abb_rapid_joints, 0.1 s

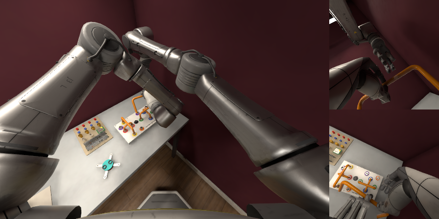R joints 96 2 -62 34 83 -95 18, 702 96 1079, -51 -30 -80, 67 45 -59, 30, tips 15 28 134, 26 74 136, 7 74 136, -11 43 71. L joints 104 17 -118 101 -142 116 -38, 652 105 1030, 67 45 -59, -51 -29 -81, 0, tips 18 -41 122, 20 -63 123, 7 -48 67, -11 -47 60. Torso joints 759. Base. Camera 137 0 1457, 68 -1 -74, -1 -100 0
T_ROB_R: MoveAbsJ [95.5,2.1,-61.7,34.4,83.2,-95.0,17.7], vmax, fine, tool0;
T_ROB_R: g_MoveTo 29.8;
T_ROB_R: Set_thumb [14.8,27.5,134.2];
T_ROB_R: Set_index [25.9,73.5,135.5];
T_ROB_R: Set_middle [6.5,73.6,135.7];
T_ROB_R: Set_ring [-10.7,43.3,71.1];
T_ROB_L: MoveAbsJ [104.4,17.1,-118.4,101.2,-142.4,116.1,-37.9], vmax, fine, tool0;
T_ROB_L: g_MoveTo 0.0;
T_ROB_L: Set_thumb [18.1,-40.8,121.9];
T_ROB_L: Set_index [19.6,-62.7,122.8];
T_ROB_L: Set_middle [7.0,-48.5,67.4];
T_ROB_L: Set_ring [-10.8,-47.0,60.0];
Set_torso [759.2];
Set_base [0.0,0.0,0.0];

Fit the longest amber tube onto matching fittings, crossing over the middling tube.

T_ROB_R: MoveAbsJ [92.9,5.2,-61.1,41.7,83.1,-95.5,21.8], vmax, fine, tool0;
T_ROB_R: g_MoveTo 30.0;
T_ROB_R: Set_thumb [14.9,27.4,134.2];
T_ROB_R: Set_index [25.9,73.9,135.5];
T_ROB_R: Set_ring [-10.8,43.6,71.1];
T_ROB_L: MoveAbsJ [104.5,17.1,-118.4,101.2,-142.4,116.1,-38.0], vmax, fine, tool0;
T_ROB_L: Set_thumb [19.1,-51.6,117.3];
T_ROB_L: Set_index [20.8,-52.7,117.3];
T_ROB_L: Set_middle [7.0,-48.5,67.3];
Set_base [-0.2,-0.1,0.0];
